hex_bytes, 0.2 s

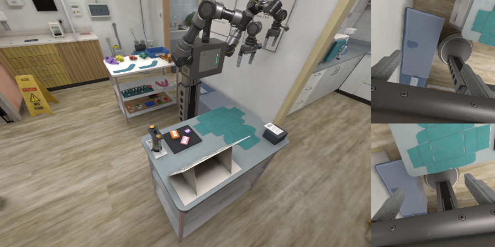R 417 374 1064, 0 100 0, -84 0 -54, 110. L 706 333 1393, 0 100 0, -84 0 -55, 110. Base. Camera 1659, 3 66 75, 100 -4 0

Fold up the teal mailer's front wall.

81380E8458107EA8C0000800800800800800800000800800800
